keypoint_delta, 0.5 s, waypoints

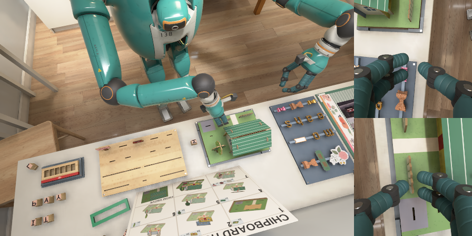R 159 657 250, 41 91 -10, 19 -19 -96, 10, tips 0 -14 145, 12 13 147, -12 13 147. L 392 573 343, -31 91 -28, -26 20 94, 11, tips 0 15 145, 12 -13 147, -12 -13 147. Base. Camera 1524, -3 93 36, 100 3 0

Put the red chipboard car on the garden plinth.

R417468477503498512505498503t500499500i500500500m500500500 L500500500499501504501499496t500499500i500500500m500500500 B500500500
